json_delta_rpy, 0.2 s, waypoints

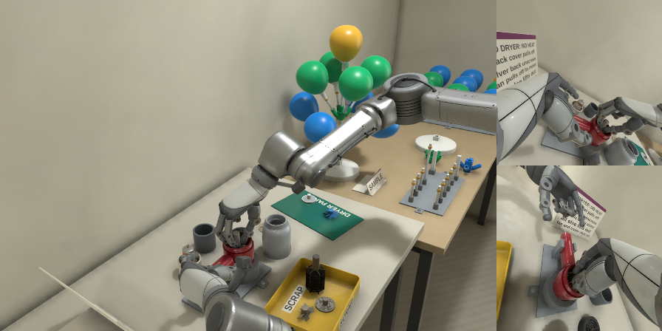R 685 61 107, 7 2 -100, 50 87 5, 9, tips 17 42 132, 25 65 134, 7 69 134, -11 43 68. L 646 187 151, 32 -88 -34, -94 -34 0, 55, tips 11 -2 134, 16 -100 135, 6 -47 80, -11 -44 71. Base. Camera 157 702 735, 54 -70 -46, -80 -59 -4

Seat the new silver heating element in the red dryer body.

{"right": {"position": {"x": 1.1, "y": -3.3, "z": 12.9}, "rotation": {"roll": -0.4, "pitch": 0.4, "yaw": 0.0}, "grip": 0.27, "thumb": {"thumb_x": -3.2, "thumb_y": -15.8, "thumb_z": 3.2}, "index": {"index_x": 0.6, "index_y": 6.7, "index_z": 2.1}, "middle": {"middle_x": 0.0, "middle_y": 2.4, "middle_z": 2.1}, "ring": {"ring_x": 0.0, "ring_y": 0.2, "ring_z": 3.0}}, "left": {"position": {"x": -0.2, "y": 0.1, "z": 0.2}, "thumb": {"thumb_x": 0.0, "thumb_y": 0.4, "thumb_z": 0.0}, "index": {"index_x": 0.0, "index_y": -0.3, "index_z": 0.1}, "middle": {"middle_x": -0.2, "middle_y": -0.1, "middle_z": -0.8}, "ring": {"ring_x": 0.0, "ring_y": -0.1, "ring_z": -0.8}}}
